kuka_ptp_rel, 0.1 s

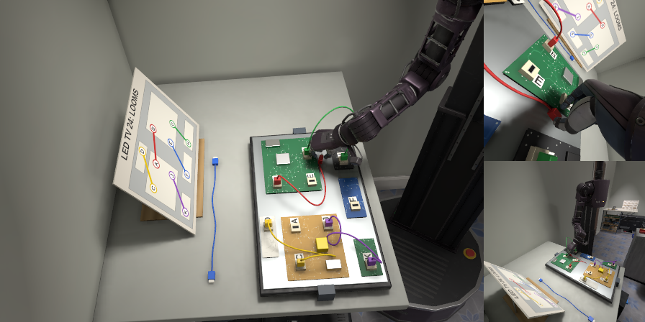R joints -17 3 17 105 -31 -79 52, 264 -362 68, -24 -10 -97, 37 -93 0, 9, tips 12 24 104, 13 55 105, 5 36 62, -8 34 55, -18 33 50. Torso joints 883. Base. Camera 1019 -71 1040, -50 -38 -78, -55 83 -6

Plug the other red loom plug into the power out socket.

PTP_REL {A1 -0.10, A2 -0.17, A3 -0.12, A4 -0.19, A5 -0.21, A6 0.25, A7 0.25}
GRIP(9.1)
